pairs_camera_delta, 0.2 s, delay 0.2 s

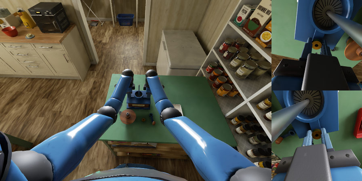R 105 38 925, 1 62 79, 11 -78 61, 26. L -53 32 931, 0 61 79, 8 79 -61, 27. Base. Camera 864, 0 -62 -79

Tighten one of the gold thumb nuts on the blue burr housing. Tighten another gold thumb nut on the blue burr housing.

R: position x=-1 y=-1 z=+1 rotation rx=+0.4 ry=+33.6 rz=+43.9 grip=-11 | L: position x=+1 y=+1 z=+0 rotation rx=-0.5 ry=+34.1 rz=+43.6 grip=-11 | base forward=+0 left=+0 turn_left=+0.0
